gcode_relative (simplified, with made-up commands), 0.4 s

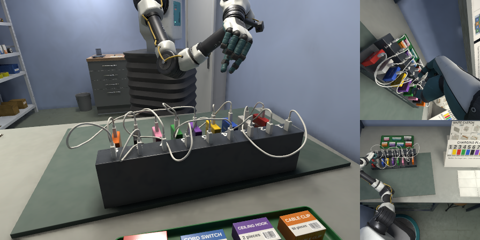R 447 -493 252, -29 -35 -89, 63 -77 10, 17, tips 15 24 124, 15 70 125, 7 44 74, -10 40 66, -21 39 59. Base. Camera 560 -1085 347, -37 84 -39, 92 40 -2

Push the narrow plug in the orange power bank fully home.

G91 G1 X-2.1 Y-1.6 Z0.1 A0.0 B0.0 C0.0 S17.7
M100 (base) -49.8 -39.8 0.0
